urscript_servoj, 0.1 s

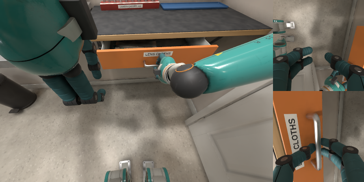R joints 60 40 -97 103 -10 -75 -68, 495 -126 751, 85 -1 -53, -53 -1 -85, 6, tips 0 -13 145, 12 10 146, -12 10 146. L joints 77 42 -78 134 -117 92 108, 303 70 884, 20 0 -98, 98 1 20, 24, tips 0 21 145, 12 -20 146, -12 -20 146. Torso joints 485. Base. Head -4 56. Camera 179 -5 1029, 56 -4 -83, -7 -100 0
servoj([1.0411, 0.6943, -1.6848, 1.8059, -0.1721, -1.3090, -1.1785]) # right
rq_move(243) # right
set_thumb([0.000, -0.013, 0.145]) # right
set_index([0.012, 0.010, 0.146]) # right
set_middle([-0.012, 0.010, 0.146]) # right
servoj([1.3450, 0.7376, -1.3546, 2.3439, -2.0455, 1.6130, 1.8812]) # left
rq_move(206) # left
set_thumb([0.000, 0.021, 0.145]) # left
set_index([0.012, -0.020, 0.146]) # left
set_middle([-0.012, -0.020, 0.146]) # left
set_torso([0.485])
set_base([0.000, 0.000, 0.0000])
set_head([-0.0715, 0.9776])

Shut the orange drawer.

servoj([1.0601, 0.6829, -1.6692, 1.7360, -0.1491, -1.2487, -1.1873]) # right
rq_move(255) # right
set_thumb([0.000, 0.003, 0.138]) # right
set_index([0.012, -0.002, 0.141]) # right
set_middle([-0.012, -0.002, 0.141]) # right
servoj([1.3445, 0.7377, -1.3547, 2.3424, -2.0452, 1.6119, 1.8796]) # left
rq_move(207) # left
set_base([0.000, 0.000, -0.0001])
